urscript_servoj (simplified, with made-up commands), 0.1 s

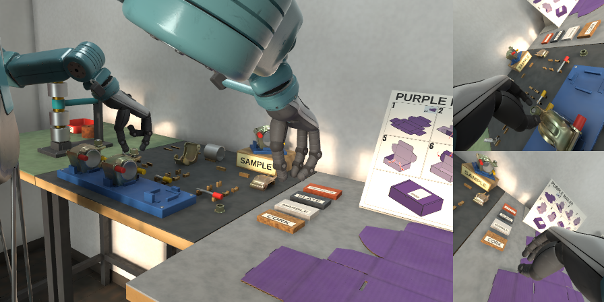R joints 55 49 -69 103 33 -64 58, 520 -242 147, 0 0 -100, 100 0 0, 17, tips 15 31 124, 21 62 126, 4 63 125. L joints 22 39 -48 120 10 -78 57, 418 181 101, 0 0 -100, -100 -1 0, 14, tips 15 -26 124, 15 -68 126, 6 -43 74. Torso joints 400. Base. Camera 76 -669 335, 57 78 -25, 82 -57 6
right: servoj([0.9594, 0.8633, -1.2041, 1.8008, 0.5834, -1.1172, 1.0125])
right: rq_move(211)
right: set_thumb([0.015, 0.031, 0.124])
right: set_index([0.021, 0.062, 0.126])
right: set_middle([0.004, 0.063, 0.125])
left: servoj([0.3904, 0.6844, -0.8377, 2.0896, 0.1722, -1.3649, 0.9894])
left: rq_move(218)
left: set_thumb([0.015, -0.026, 0.124])
left: set_index([0.015, -0.068, 0.126])
left: set_middle([0.006, -0.043, 0.074])
set_torso([0.400])
set_base([0.000, 0.000, 0.0000])

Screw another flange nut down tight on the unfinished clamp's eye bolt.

right: rq_move(209)
right: set_index([0.021, 0.063, 0.126])
right: set_middle([0.004, 0.064, 0.125])
left: servoj([0.3648, 0.4656, -0.8088, 2.0275, -0.0891, -1.7128, 1.2791])
left: set_index([0.015, -0.067, 0.126])
set_base([0.000, 0.000, -0.0001])
